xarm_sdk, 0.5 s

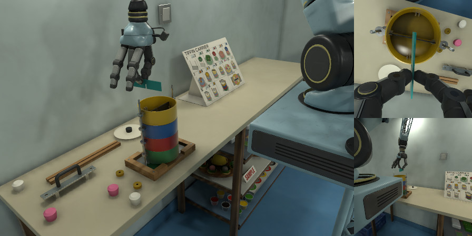R 599 163 304, -1 6 -100, -19 98 6, 0, tips 0 -13 176, 30 105 171, 0 10 178, -30 106 171. Base. Camera -72 759 592, 59 -67 -45, -76 -64 -4
arm.set_servo_cartesian([598.7, 163.1, 304.3, 176.6, 0.1, -168.8])
arm.set_gripper_position(0)
arm.move_thumb(0.0, -12.6, 175.8)
arm.move_index(30.3, 105.0, 170.6)
arm.move_middle(0.0, 9.8, 177.9)
arm.move_ring(-30.3, 105.6, 170.6)
base.move(0.0, 0.0, 0.0)

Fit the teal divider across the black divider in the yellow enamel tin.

arm.set_servo_cartesian([557.5, 156.2, 267.8, 176.5, -0.2, -177.6])
arm.move_thumb(0.0, -9.2, 174.6)
arm.move_middle(0.0, 4.1, 175.8)
arm.move_ring(-30.3, 106.3, 170.3)
